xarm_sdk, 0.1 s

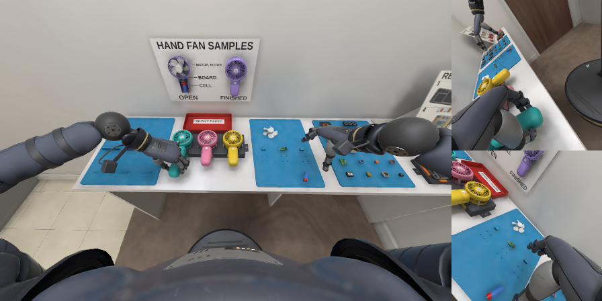R 391 -306 113, 0 0 -100, 98 21 0, 96, tips 15 -12 123, 21 106 124, 4 106 125, -13 107 122, -28 104 102. L 379 168 51, 0 1 -100, 6 100 1, 31, tips 13 -25 124, 25 -70 125, 7 -71 125, -10 -42 56, -22 -41 51. Base. Head -2 55. Camera 123 -4 523, 57 -2 -82, -4 -100 0
right.set_servo_cartesian([390.6, -306.4, 113.3, -179.9, -0.1, 101.9])
right.set_gripper_position(850)
right.move_thumb(14.9, -12.0, 123.1)
right.move_index(21.1, 105.7, 124.2)
right.move_middle(3.9, 106.3, 125.3)
right.move_ring(-12.5, 106.7, 121.6)
right.move_little(-28.1, 104.4, 102.2)
left.set_servo_cartesian([379.1, 167.9, 50.8, 179.7, -0.1, 176.8])
left.set_gripper_position(272)
left.move_thumb(12.7, -24.6, 123.9)
left.move_index(24.6, -69.6, 125.0)
left.move_middle(7.1, -71.0, 125.1)
left.move_ring(-9.8, -41.8, 56.2)
left.move_little(-21.8, -41.3, 50.9)
base.move(0.0, 0.0, 0.0)
head.move(-2.0, 55.0)

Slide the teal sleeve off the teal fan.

right.set_servo_cartesian([390.1, -305.6, 113.7, -180.0, 0.0, 101.9])
left.set_servo_cartesian([371.3, 200.2, 38.7, 179.7, -0.2, 176.9])
left.set_gripper_position(144)
left.move_thumb(20.3, -64.0, 106.2)
left.move_index(21.6, -49.2, 118.2)
left.move_middle(5.5, -49.2, 116.1)
left.move_ring(-10.7, -42.5, 55.6)
left.move_little(-21.7, -42.1, 51.2)
base.move(0.1, 0.0, 0.0)
head.move(-1.9, 54.9)
